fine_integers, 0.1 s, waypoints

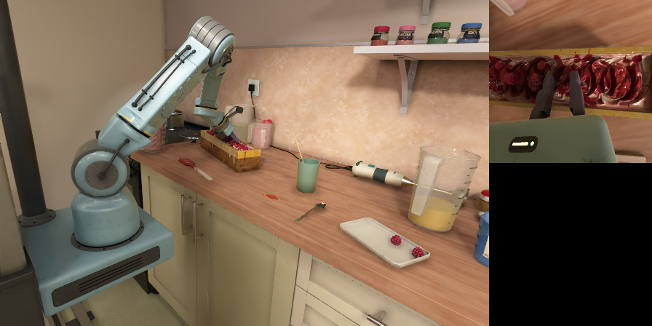R 623 136 1012, 73 -8 -68, -11 -99 0, 24. Base. Camera -147 -660 1269, 69 66 -31, 70 -71 5
62339,13569,101155,28383,-1600,12364,2441,0,0,0

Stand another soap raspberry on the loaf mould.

62342,13520,101144,28314,-1553,12326,2443,1,61,0
